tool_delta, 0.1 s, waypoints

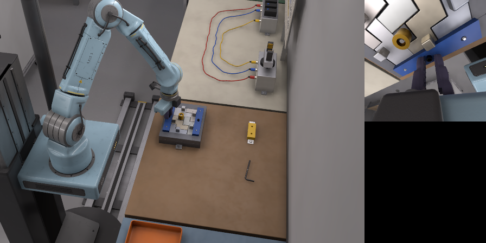R -28 1250 1317, 0 100 0, -53 0 -85, 15. Base. Camera 2163, 1 70 71, 100 -2 0

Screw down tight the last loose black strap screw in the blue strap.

R498502500500500466500 B500501500
